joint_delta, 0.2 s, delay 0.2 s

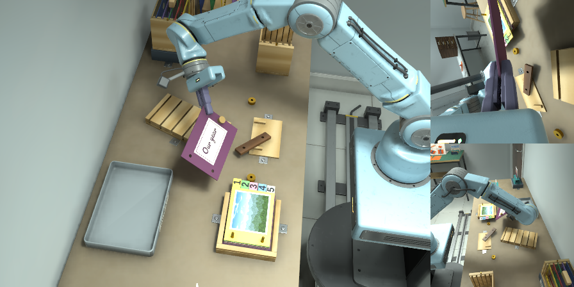R joints 5 46 -6 79 6 121 64, 584 62 958, -39 76 -52, 58 -24 -78, 2. Torso joints 444. Camera 474 866 1859, 7 -62 -78, -99 -14 3

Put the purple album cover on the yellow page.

R465514520556491549541498
